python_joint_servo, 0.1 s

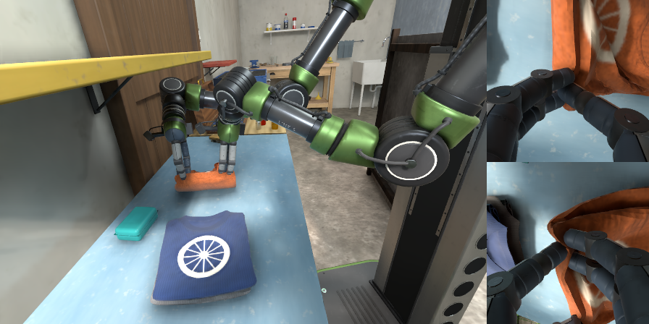R joints 5 27 76 60 -101 101, 623 -127 90, -3 31 -95, -3 -95 -31, 0, tips 0 -9 146, 12 5 147, -12 5 147. L joints -36 17 96 28 -82 124, 507 -123 90, 17 -1 -98, -3 -100 1, 0, tips 0 0 143, 12 -3 146, -12 -8 146. Torso joints 618. Base. Camera 538 475 389, -13 -89 -43, -98 17 -6
right.servo_j([0.086, 0.465, 1.332, 1.040, -1.760, 1.761])
right.gripper.move(0.000)
right.move_thumb(0.000, -0.009, 0.146)
right.move_index(0.012, 0.005, 0.147)
right.move_middle(-0.012, 0.005, 0.147)
left.servo_j([-0.620, 0.291, 1.684, 0.484, -1.433, 2.161])
left.gripper.move(0.000)
left.move_thumb(0.000, 0.000, 0.143)
left.move_index(0.012, -0.003, 0.146)
left.move_middle(-0.012, -0.008, 0.146)
torso.move(0.618)
base.move(0.000, 0.000, 0.000)

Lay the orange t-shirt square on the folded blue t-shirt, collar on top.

right.servo_j([0.090, 0.464, 1.334, 1.043, -1.761, 1.760])
right.move_thumb(0.000, 0.017, 0.131)
right.move_index(0.012, -0.014, 0.137)
right.move_middle(-0.012, -0.015, 0.137)
left.servo_j([-0.624, 0.292, 1.682, 0.480, -1.433, 2.164])
left.move_thumb(0.000, -0.018, 0.132)
left.move_index(0.012, 0.013, 0.137)
left.move_middle(-0.012, 0.010, 0.138)
base.move(0.000, 0.001, 0.002)
